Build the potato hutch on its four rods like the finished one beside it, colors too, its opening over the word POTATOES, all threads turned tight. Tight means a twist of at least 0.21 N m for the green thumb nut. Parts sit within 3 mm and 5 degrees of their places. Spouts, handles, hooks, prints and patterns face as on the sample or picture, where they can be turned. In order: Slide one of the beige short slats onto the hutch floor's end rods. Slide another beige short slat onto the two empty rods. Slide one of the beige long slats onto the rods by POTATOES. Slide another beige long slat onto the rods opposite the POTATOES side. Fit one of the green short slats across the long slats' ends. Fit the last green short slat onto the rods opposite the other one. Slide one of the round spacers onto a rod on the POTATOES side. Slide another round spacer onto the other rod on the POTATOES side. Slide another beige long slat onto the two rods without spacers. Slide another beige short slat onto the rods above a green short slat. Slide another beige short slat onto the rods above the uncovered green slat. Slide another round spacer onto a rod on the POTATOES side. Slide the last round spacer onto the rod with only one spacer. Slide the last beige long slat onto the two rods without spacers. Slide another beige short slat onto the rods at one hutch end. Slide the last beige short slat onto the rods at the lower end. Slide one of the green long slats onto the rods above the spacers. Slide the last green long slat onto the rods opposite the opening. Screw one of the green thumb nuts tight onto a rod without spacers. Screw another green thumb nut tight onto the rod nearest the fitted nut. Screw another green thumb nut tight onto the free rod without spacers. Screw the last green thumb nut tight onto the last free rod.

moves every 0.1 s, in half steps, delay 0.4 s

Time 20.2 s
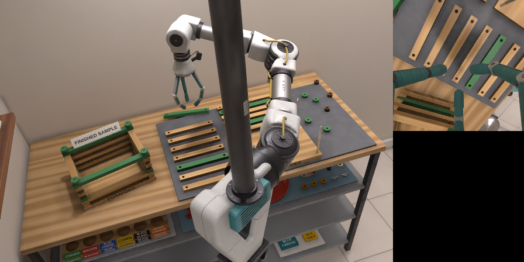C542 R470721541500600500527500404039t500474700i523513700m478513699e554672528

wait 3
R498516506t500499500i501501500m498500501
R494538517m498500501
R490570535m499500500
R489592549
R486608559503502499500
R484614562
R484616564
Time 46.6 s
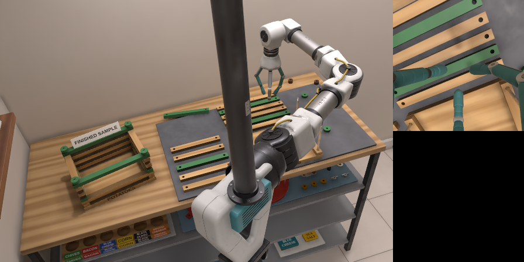C542 R553751583499600500574501433039t500474700i522513700m477513700e600687506

R444550567503546499500
R461532545502532501500
R479516522
hold
R499498497503502499500
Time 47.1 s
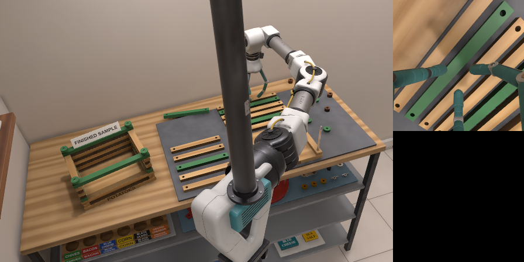C542 R537766603500600499539499408039t500474700i522513700m477513700e577696522

hold
hold
R501496496500500500500
hold
hold
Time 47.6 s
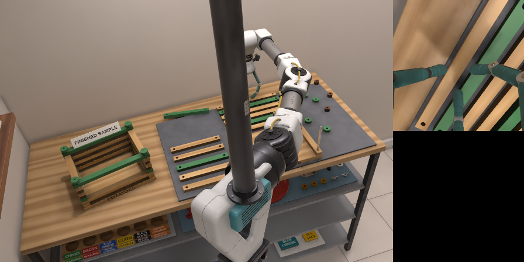C542 R532771609500600500525500403039t500474700i522513700m477513700e567698525

R499508496
R499522496
R500532494
R499532496
R501528496
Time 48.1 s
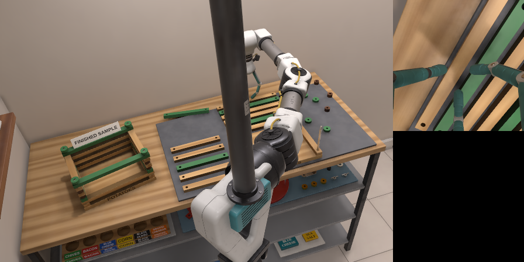C542 R532771609500600500525500403039t500474700i522513700m477513700e567698525

R501522496
R501514496
hold
R499500496
Ri501501500
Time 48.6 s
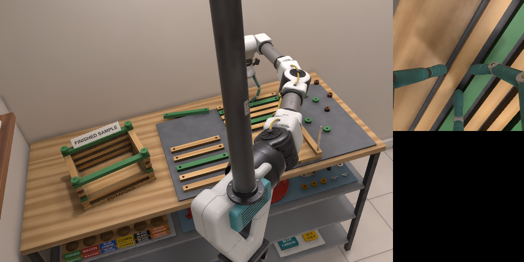C542 R532777609500600500525500403039t500474700i522513700m477513700e567701525

hold
hold
hold
hold
R502494494
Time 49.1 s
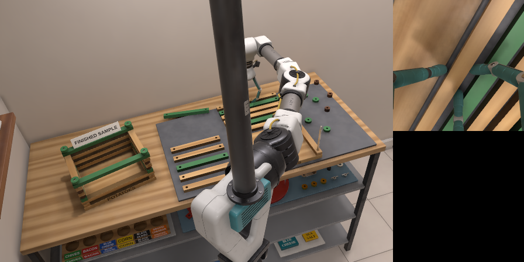C542 R532779609500600500525500403039t500474700i522513699m478513700e567701525

R503494492
hold
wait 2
Rt500503500i498499500m503499500
Rt500505500i496497500m505498500
Rt500505500
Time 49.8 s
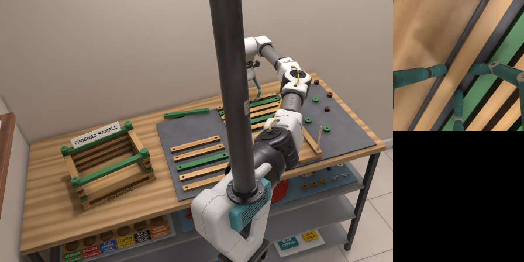C542 R533779609500600500525500403039t500474700i523513699m478513700e567701525

Rt500499500i496498500m504497500
Ri499500500m504497500
Rm504496500
Ri501500500m505496500
Rm505496500
Rm505496500
